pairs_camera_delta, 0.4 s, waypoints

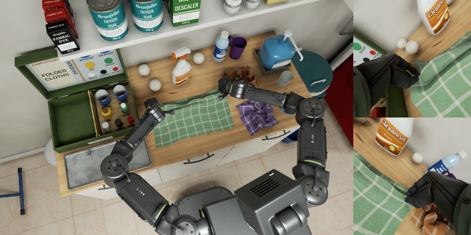R 231 -142 1261, -1 35 94, -31 -89 33, 0, tips 13 27 104, 18 40 105, 3 39 106, -10 38 102, -24 40 92. L -108 -43 1218, -1 35 94, 27 90 -33, 0, tips 16 -34 103, 22 -45 106, 3 -37 105, -11 -39 102, -23 -58 92. Base. Camera 2077, 1 -37 -93

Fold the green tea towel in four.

R: position x=+1 y=-1 z=-6 rotation rx=+0.5 ry=-0.3 rz=+0.1 thumb thumb_x=+3 thumb_y=+25 thumb_z=-10 index index_x=-3 index_y=-14 index_z=-7 middle middle_x=+1 middle_y=-7 middle_z=-4 ring ring_x=+0 ring_y=+1 ring_z=+0 little little_x=+0 little_y=+1 little_z=+0 | L: position x=+0 y=-1 z=-6 rotation rx=+0.5 ry=-0.3 rz=+0.1 thumb thumb_x=+0 thumb_y=-19 thumb_z=-9 index index_x=-6 index_y=+16 index_z=-7 middle middle_x=+1 middle_y=+4 middle_z=-3 ring ring_x=+0 ring_y=+0 ring_z=+0 little little_x=+0 little_y=+2 little_z=+0 | base forward=+0 left=+0 turn_left=+0.0
